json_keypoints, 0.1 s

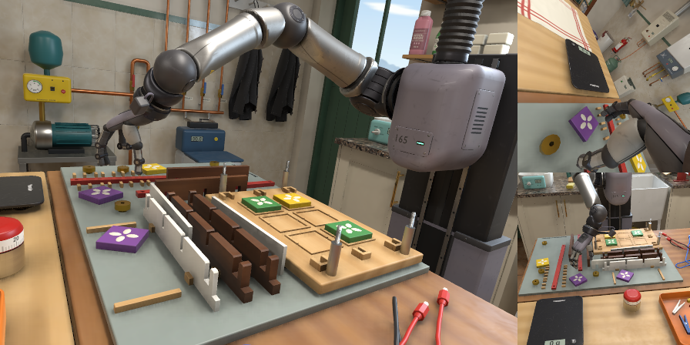R 648 -227 85, 0 -1 -100, 59 -81 1, 66, tips 13 0 104, 20 79 105, 6 79 105, -9 34 55. Base. Camera 786 424 261, -55 -80 -25, -84 54 12
{"arm": {"points": [647.6, -225.7, 205.1, 622.4, -192.4, 84.6, 673.4, -262.3, 85.6], "thumb": [12.9, 0.0, 104.5], "index": [19.6, 79.0, 104.9], "middle": [5.5, 79.2, 104.9], "ring": [-8.6, 33.5, 55.1]}, "base": [0.0, 0.0, 0.000]}

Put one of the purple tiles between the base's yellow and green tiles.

{"arm": {"points": [675.8, -252.7, 178.7, 654.7, -218.0, 57.8, 699.4, -292.0, 59.7], "thumb": [13.0, 0.3, 104.1], "index": [19.1, 79.2, 104.7], "middle": [4.7, 79.1, 104.7], "ring": [-8.6, 33.6, 55.0]}, "base": [-0.2, 0.2, 0.000]}
